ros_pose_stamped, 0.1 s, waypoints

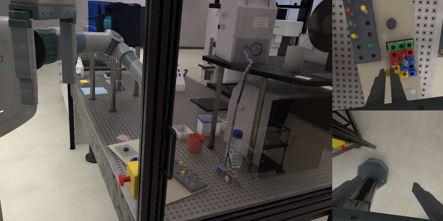R 358 -219 1446, 0 0 -100, 0 -100 0, 128. L 439 522 979, 1 0 -100, -74 -67 -1, 12. Base. Camera 623 -692 1597, -11 93 -34, 99 14 7
right_pose: {position: {x: 0.3581, y: -0.2188, z: 1.4461}, orientation: {x: 1.000, y: 0.000, z: -0.001, w: 0.000}}
right_gripper: {position: 0.1280}
left_pose: {position: {x: 0.4391, y: 0.5220, z: 0.9791}, orientation: {x: -0.915, y: 0.404, z: -0.003, w: 0.004}}
left_gripper: {position: 0.0122}
base: {forward: 0.0000, left: 0.0000, turn_left: 0.000}

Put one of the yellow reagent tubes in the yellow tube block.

right_pose: {position: {x: 0.3581, y: -0.2193, z: 1.4460}, orientation: {x: 1.000, y: 0.000, z: -0.001, w: 0.000}}
left_pose: {position: {x: 0.3991, y: 0.5146, z: 0.9848}, orientation: {x: -0.916, y: 0.401, z: -0.002, w: 0.001}}
left_gripper: {position: 0.0002}
base: {forward: 0.0006, left: -0.0002, turn_left: 0.000}
